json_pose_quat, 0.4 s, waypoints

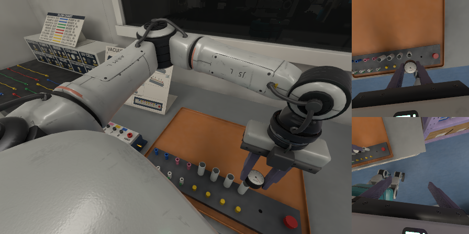R 307 -316 404, 0 0 -100, 0 -100 0, 128. L 394 64 156, 0 -1 -100, 38 -92 1, 41. Base. Head 49 42. Camera 125 63 530, 49 56 -67, 75 -66 0
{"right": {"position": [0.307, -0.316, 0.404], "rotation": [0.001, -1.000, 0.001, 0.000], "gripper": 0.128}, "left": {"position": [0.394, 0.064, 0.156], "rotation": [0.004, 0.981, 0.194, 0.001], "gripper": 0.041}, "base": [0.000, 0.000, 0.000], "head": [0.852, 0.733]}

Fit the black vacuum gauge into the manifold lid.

{"right": {"position": [0.307, -0.316, 0.405], "rotation": [0.000, -1.000, 0.001, 0.000]}, "left": {"position": [0.355, 0.211, 0.157], "rotation": [0.001, 0.981, 0.194, -0.002], "gripper": 0.031}, "head": [0.851, 0.733]}
